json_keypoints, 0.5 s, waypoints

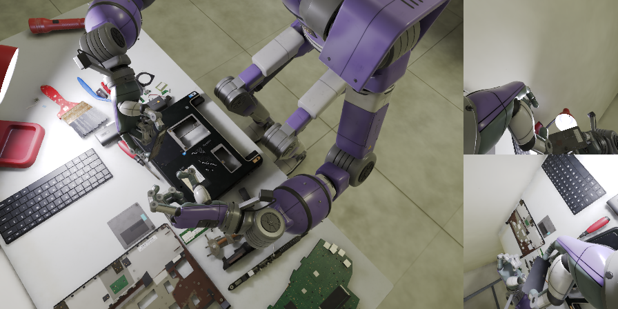R 523 16 187, -19 98 -3, 50 7 -86, 44, tips 16 8 119, 15 89 119, 7 44 64, -10 42 58. L 555 94 186, 1 -100 2, -95 -2 -31, 28, tips 16 -17 107, 16 -76 107, 7 -43 74, -10 -40 66. Base. Camera 655 340 788, -35 -30 -89, -76 65 8
{"right": {"points": [545.3, -101.8, 189.9, 507.0, 13.7, 214.4, 538.8, 18.3, 159.4], "thumb": [15.7, 7.9, 118.7], "index": [15.1, 89.2, 118.5], "middle": [6.6, 44.1, 64.3], "ring": [-10.1, 42.2, 57.5]}, "left": {"points": [553.7, 213.5, 184.0, 532.5, 93.2, 178.6, 577.8, 93.9, 193.3], "thumb": [16.3, -17.2, 106.9], "index": [16.4, -76.3, 107.5], "middle": [6.6, -43.3, 74.3], "ring": [-9.7, -40.3, 65.8]}, "base": [0.0, 0.0, 0.000]}

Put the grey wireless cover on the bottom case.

{"right": {"points": [553.1, -82.7, 187.4, 485.4, 19.2, 188.4, 518.0, 29.7, 154.0], "thumb": [14.6, 13.1, 117.2], "index": [15.9, 78.7, 117.8], "middle": [6.6, 44.1, 64.2], "ring": [-10.0, 42.2, 57.4]}, "left": {"points": [547.2, 230.5, 198.3, 536.3, 112.5, 168.1, 580.9, 113.6, 185.7], "thumb": [15.5, -16.5, 106.8], "index": [16.4, -76.5, 107.3], "middle": [6.6, -43.3, 74.4], "ring": [-9.8, -40.6, 65.5]}, "base": [0.0, 0.2, 0.000]}
